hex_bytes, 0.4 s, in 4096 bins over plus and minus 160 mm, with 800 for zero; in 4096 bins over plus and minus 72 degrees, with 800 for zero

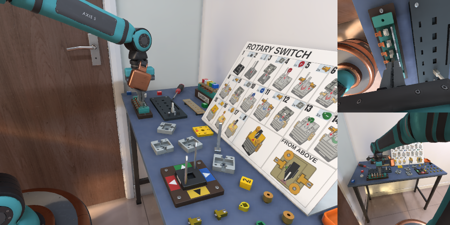R -115 277 782, 0 100 0, 95 0 31, 4. Camera 1119, 0 40 91, 100 0 0

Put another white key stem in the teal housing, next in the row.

80380781B800800800FFF
